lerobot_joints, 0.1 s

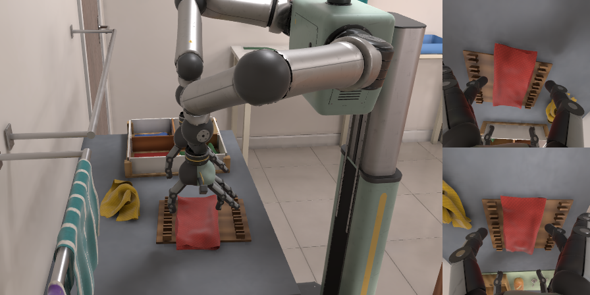R joints 101 12 -120 107 -54 2 2, 443 -5 119, 0 10 -99, -100 -1 0, 103, tips 0 -62 145, 23 101 131, 0 59 147, -23 103 129. L joints 100 40 -122 117 -59 -3 -16, 443 172 115, 0 -9 -100, 100 1 0, 102, tips 0 62 145, 23 -103 129, 0 -58 146, -23 -102 129. Torso joints 800. Base. Camera 550 1211 800, -14 -89 -44, -99 15 3
{"right_j1.pos": 101.0, "right_j2.pos": 12.4, "right_j3.pos": -120.1, "right_j4.pos": 107.4, "right_j5.pos": -54.5, "right_j6.pos": 2.1, "right_j7.pos": 2.1, "right_grip.pos": 81, "right_thumb_x.pos": 0.0, "right_thumb_y.pos": -61.7, "right_thumb_z.pos": 145.5, "right_index_x.pos": 23.0, "right_index_y.pos": 100.8, "right_index_z.pos": 130.9, "right_middle_x.pos": 0.0, "right_middle_y.pos": 58.6, "right_middle_z.pos": 147.1, "right_ring_x.pos": -23.0, "right_ring_y.pos": 102.6, "right_ring_z.pos": 129.1, "left_j1.pos": 100.3, "left_j2.pos": 39.9, "left_j3.pos": -121.7, "left_j4.pos": 117.3, "left_j5.pos": -59.0, "left_j6.pos": -2.6, "left_j7.pos": -15.8, "left_grip.pos": 81, "left_thumb_x.pos": 0.0, "left_thumb_y.pos": 61.7, "left_thumb_z.pos": 145.0, "left_index_x.pos": 23.0, "left_index_y.pos": -102.8, "left_index_z.pos": 129.1, "left_middle_x.pos": 0.0, "left_middle_y.pos": -58.5, "left_middle_z.pos": 146.5, "left_ring_x.pos": -23.0, "left_ring_y.pos": -102.3, "left_ring_z.pos": 128.9, "t1.pos": 800.5, "forward.pos": 0.0, "left.pos": 0.0, "turn_left.pos": 0.0}

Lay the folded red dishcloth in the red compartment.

{"right_j1.pos": 101.1, "right_j2.pos": 11.4, "right_j3.pos": -120.6, "right_j4.pos": 105.6, "right_j5.pos": -53.7, "right_j6.pos": 3.5, "right_j7.pos": -3.5, "right_grip.pos": 70, "right_thumb_x.pos": 0.0, "right_thumb_y.pos": -55.8, "right_thumb_z.pos": 144.9, "right_index_x.pos": 23.0, "right_index_y.pos": 102.4, "right_index_z.pos": 129.4, "right_middle_x.pos": 0.0, "right_middle_y.pos": 48.1, "right_middle_z.pos": 146.5, "right_ring_x.pos": -23.0, "right_ring_y.pos": 103.1, "right_ring_z.pos": 128.9, "left_j1.pos": 99.5, "left_j2.pos": 40.1, "left_j3.pos": -120.8, "left_j4.pos": 119.0, "left_j5.pos": -59.6, "left_j6.pos": -4.3, "left_j7.pos": -8.8, "left_grip.pos": 69, "left_thumb_x.pos": 0.0, "left_thumb_y.pos": 55.7, "left_thumb_z.pos": 145.1, "left_index_x.pos": 23.0, "left_index_y.pos": -103.0, "left_index_z.pos": 129.0, "left_middle_x.pos": 0.0, "left_middle_y.pos": -47.5, "left_middle_z.pos": 146.5, "left_ring_x.pos": -23.0, "left_ring_y.pos": -102.4, "left_ring_z.pos": 128.8, "t1.pos": 800.5, "forward.pos": 0.0, "left.pos": 0.1, "turn_left.pos": 0.0}
